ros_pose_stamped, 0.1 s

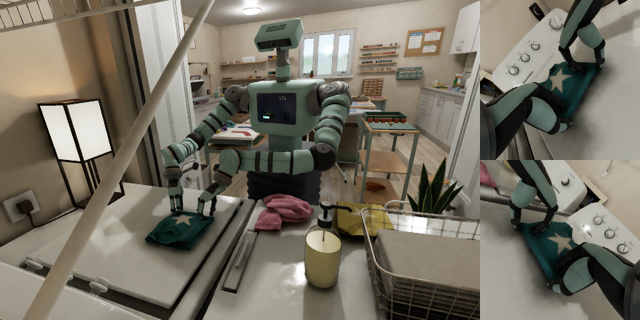R 572 -123 31, 1 9 -100, 80 59 7, 19, tips 13 22 104, 17 54 106, 3 54 105. L 541 -21 30, 7 -8 -99, -99 13 -8, 19, tips 13 -24 104, 18 -56 106, 3 -56 105. Base. Camera 1013 470 470, -76 -55 -35, -57 82 -6
right_pose: {position: {x: 0.5720, y: -0.1234, z: 0.0308}, orientation: {x: -0.448, y: -0.893, z: -0.045, w: 0.016}}
right_gripper: {position: 0.0188}
right_thumb: {thumb_x: 0.0129, thumb_y: 0.0223, thumb_z: 0.1042}
right_index: {index_x: 0.0175, index_y: 0.0539, index_z: 0.1056}
right_middle: {middle_x: 0.0035, middle_y: 0.0535, middle_z: 0.1051}
left_pose: {position: {x: 0.5413, y: -0.0211, z: 0.0300}, orientation: {x: 0.656, y: -0.753, z: 0.050, w: 0.000}}
left_gripper: {position: 0.0191}
left_thumb: {thumb_x: 0.0131, thumb_y: -0.0241, thumb_z: 0.1044}
left_index: {index_x: 0.0175, index_y: -0.0558, index_z: 0.1058}
left_middle: {middle_x: 0.0034, middle_y: -0.0558, middle_z: 0.1052}
base: {forward: 0.0000, left: 0.0000, turn_left: 0.000}

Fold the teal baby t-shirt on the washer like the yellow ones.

right_pose: {position: {x: 0.5741, y: -0.1229, z: 0.0290}, orientation: {x: -0.449, y: -0.893, z: -0.043, w: 0.017}}
right_gripper: {position: 0.0104}
right_thumb: {thumb_x: 0.0129, thumb_y: 0.0263, thumb_z: 0.1042}
right_index: {index_x: 0.0175, index_y: 0.0479, index_z: 0.1056}
right_middle: {middle_x: 0.0035, middle_y: 0.0485, middle_z: 0.1051}
left_pose: {position: {x: 0.5433, y: -0.0216, z: 0.0274}, orientation: {x: 0.657, y: -0.753, z: 0.048, w: 0.002}}
left_gripper: {position: 0.0103}
left_thumb: {thumb_x: 0.0131, thumb_y: -0.0281, thumb_z: 0.1044}
left_index: {index_x: 0.0175, index_y: -0.0488, index_z: 0.1048}
left_middle: {middle_x: 0.0034, middle_y: -0.0508, middle_z: 0.1052}
base: {forward: 0.0000, left: -0.0001, turn_left: 0.000}
